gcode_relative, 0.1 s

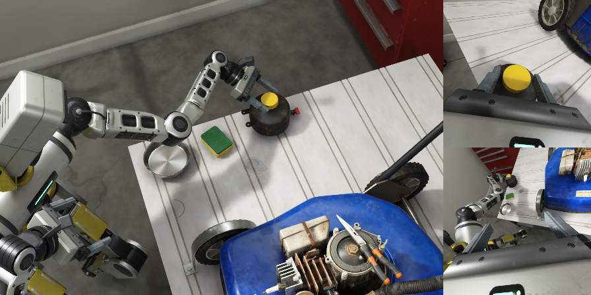R 327 -69 550, 11 76 -64, 92 -32 -23, 110. L 408 684 121, 84 5 -54, 6 -100 0, 68. Camera 966 -480 1823, -30 46 -83, 89 45 -7

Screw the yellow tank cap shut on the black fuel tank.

T1 G91 G1 X0.0 Y-0.1 Z0.0
T2 G91 G1 X0.5 Y0.1 Z0.1 A-0.1 B0.0 C8.1 S67.6
